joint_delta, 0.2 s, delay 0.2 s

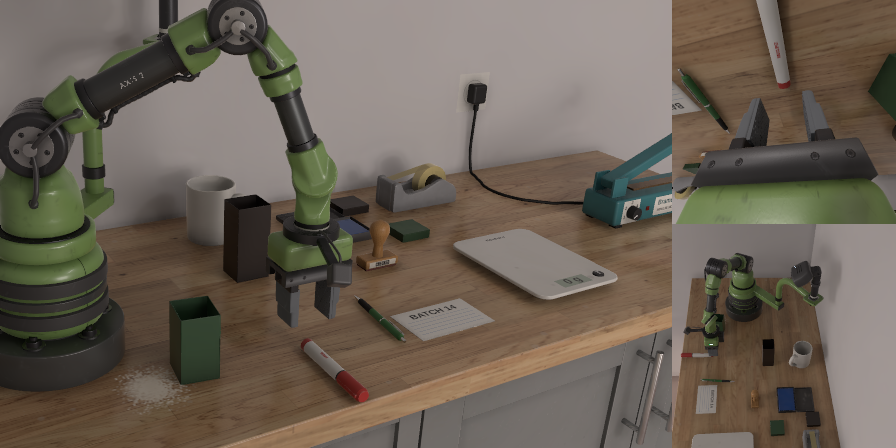R joints -21 53 106 -5 25 60, 294 113 56, 0 1 -100, -72 -69 0, 44. Camera 515 -860 580, -18 91 -38, 97 22 6

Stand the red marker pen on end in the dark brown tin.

R512503498495500493500
